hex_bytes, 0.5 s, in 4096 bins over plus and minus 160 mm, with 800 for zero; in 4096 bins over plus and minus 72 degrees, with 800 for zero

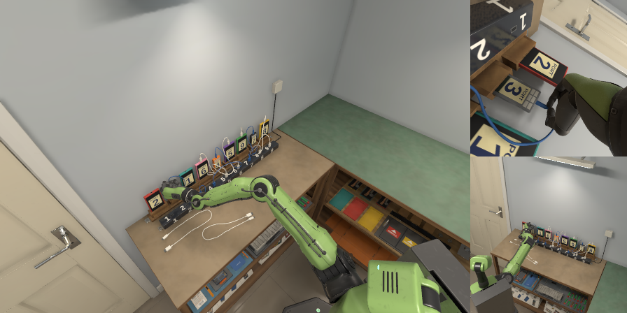R -333 886 709, -40 11 91, -92 -1 -40, 0, tips 13 39 106, 19 52 109, 7 45 63, -11 43 56. Base. Camera 1041, -2 72 70, 100 3 0

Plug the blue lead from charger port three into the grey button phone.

849803806800800800FFF800800800800800800800800800800800800800800800
